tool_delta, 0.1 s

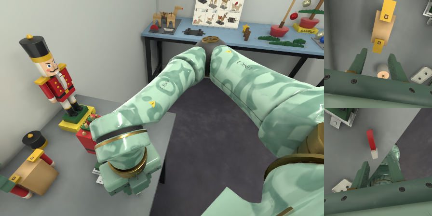R -59 405 129, 1 100 -1, 87 0 50, 40. L -364 359 117, -1 100 -1, 97 0 -25, 47. Base. Camera 499, 0 72 69, 100 0 0

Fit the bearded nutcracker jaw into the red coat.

R500497510500500500500 L500500500 B500500500
